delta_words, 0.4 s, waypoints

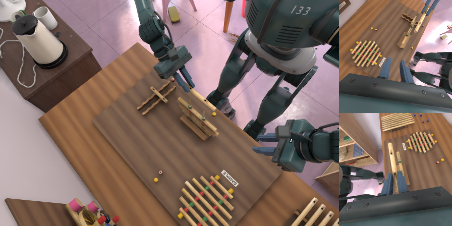R -5 656 388, 48 72 -51, -73 0 -68, 13. L 178 606 174, -51 81 28, 48 0 87, 25. Base. Camera 1721, -9 91 41, 99 10 0

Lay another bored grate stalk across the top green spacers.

R right 5 down 6 tipaway 0 close 13 L up 1 B500500500
